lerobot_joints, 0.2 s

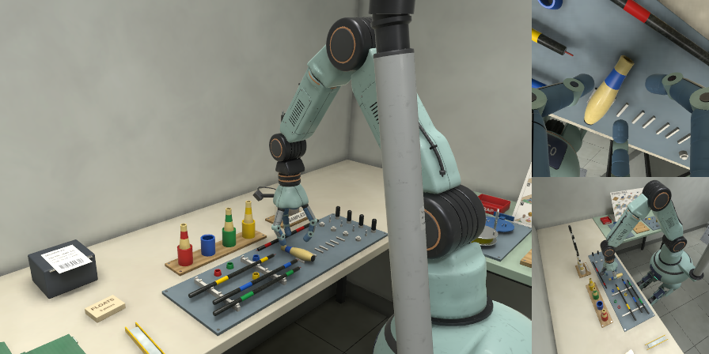R joints 9 19 115 1 40 80, 381 -68 50, -10 0 -99, 1 -100 0, 58, tips 0 -37 147, 32 18 146, -32 19 147. Torso joints 161. Base. Camera -342 762 603, 67 -67 -33, -71 -71 1
{"j1.pos": 9.0, "j2.pos": 19.2, "j3.pos": 115.0, "j4.pos": 1.3, "j5.pos": 40.5, "j6.pos": 79.6, "grip.pos": 41, "thumb_x.pos": 0.0, "thumb_y.pos": -37.3, "thumb_z.pos": 146.6, "index_x.pos": 31.5, "index_y.pos": 17.9, "index_z.pos": 146.4, "middle_x.pos": -32.1, "middle_y.pos": 18.8, "middle_z.pos": 146.6, "t1.pos": 160.8, "forward.pos": 0.0, "left.pos": 0.0, "turn_left.pos": 0.0}

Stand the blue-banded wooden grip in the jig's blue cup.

{"j1.pos": 9.0, "j2.pos": 19.6, "j3.pos": 115.2, "j4.pos": 1.3, "j5.pos": 39.7, "j6.pos": 79.6, "grip.pos": 40, "thumb_x.pos": 0.0, "thumb_y.pos": -34.7, "thumb_z.pos": 146.6, "index_x.pos": 29.6, "index_y.pos": 17.0, "index_z.pos": 146.4, "middle_x.pos": -30.1, "middle_y.pos": 17.3, "middle_z.pos": 146.6, "t1.pos": 160.8, "forward.pos": -0.2, "left.pos": -0.1, "turn_left.pos": 0.0}
